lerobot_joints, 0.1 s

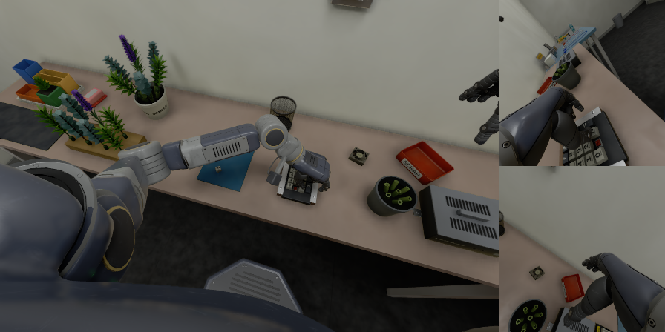R joints 59 80 -52 97 65 -96 25, 514 -312 1165, 0 0 -100, 100 0 0, 96, tips 15 -12 123, 21 106 124, 4 106 125, -13 107 122, -28 104 102. L joints 27 50 -82 89 75 -57 -38, 409 -73 900, 1 -15 -99, -3 99 -15, 22, tips 16 -23 122, 15 -75 126, 6 -43 74, -10 -41 66, -21 -39 59. Torso joints 624. Base. Head 17 59. Camera 93 22 1470, 50 15 -85, 30 -95 0
{"right_j1.pos": 59.2, "right_j2.pos": 80.4, "right_j3.pos": -51.9, "right_j4.pos": 97.4, "right_j5.pos": 64.7, "right_j6.pos": -96.0, "right_j7.pos": 25.1, "right_grip.pos": 100, "right_thumb_x.pos": 14.9, "right_thumb_y.pos": -12.0, "right_thumb_z.pos": 123.1, "right_index_x.pos": 21.1, "right_index_y.pos": 105.6, "right_index_z.pos": 124.2, "right_middle_x.pos": 3.9, "right_middle_y.pos": 106.3, "right_middle_z.pos": 125.3, "right_ring_x.pos": -12.6, "right_ring_y.pos": 106.7, "right_ring_z.pos": 121.6, "right_little_x.pos": -28.2, "right_little_y.pos": 104.4, "right_little_z.pos": 102.2, "left_j1.pos": 26.7, "left_j2.pos": 49.6, "left_j3.pos": -82.5, "left_j4.pos": 89.0, "left_j5.pos": 75.1, "left_j6.pos": -56.5, "left_j7.pos": -37.6, "left_grip.pos": 23, "left_thumb_x.pos": 15.6, "left_thumb_y.pos": -22.6, "left_thumb_z.pos": 122.2, "left_index_x.pos": 15.0, "left_index_y.pos": -75.2, "left_index_z.pos": 125.9, "left_middle_x.pos": 6.1, "left_middle_y.pos": -43.4, "left_middle_z.pos": 74.2, "left_ring_x.pos": -9.8, "left_ring_y.pos": -40.5, "left_ring_z.pos": 66.0, "left_little_x.pos": -21.4, "left_little_y.pos": -39.4, "left_little_z.pos": 59.4, "t1.pos": 623.6, "forward.pos": 0.0, "left.pos": 0.0, "turn_left.pos": 0.0, "pan.pos": 17.3, "tilt.pos": 58.8}

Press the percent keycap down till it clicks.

{"right_j1.pos": 59.0, "right_j2.pos": 80.7, "right_j3.pos": -51.8, "right_j4.pos": 96.7, "right_j5.pos": 64.8, "right_j6.pos": -95.9, "right_j7.pos": 24.8, "right_grip.pos": 100, "right_thumb_x.pos": 14.9, "right_thumb_y.pos": -12.0, "right_thumb_z.pos": 123.1, "right_index_x.pos": 21.1, "right_index_y.pos": 105.6, "right_index_z.pos": 124.3, "right_middle_x.pos": 3.9, "right_middle_y.pos": 106.3, "right_middle_z.pos": 125.3, "right_ring_x.pos": -12.6, "right_ring_y.pos": 106.7, "right_ring_z.pos": 121.6, "right_little_x.pos": -28.2, "right_little_y.pos": 104.3, "right_little_z.pos": 102.2, "left_j1.pos": 27.0, "left_j2.pos": 47.3, "left_j3.pos": -83.5, "left_j4.pos": 86.7, "left_j5.pos": 75.6, "left_j6.pos": -54.7, "left_j7.pos": -41.3, "left_grip.pos": 32, "left_thumb_x.pos": 15.5, "left_thumb_y.pos": -13.9, "left_thumb_z.pos": 125.6, "left_index_x.pos": 14.9, "left_index_y.pos": -75.3, "left_index_z.pos": 125.9, "left_middle_x.pos": 6.1, "left_middle_y.pos": -43.3, "left_middle_z.pos": 74.1, "left_ring_x.pos": -9.8, "left_ring_y.pos": -40.6, "left_ring_z.pos": 65.8, "left_little_x.pos": -21.2, "left_little_y.pos": -39.5, "left_little_z.pos": 59.4, "t1.pos": 622.0, "forward.pos": 0.0, "left.pos": -0.1, "turn_left.pos": 0.0, "pan.pos": 17.3, "tilt.pos": 58.7}
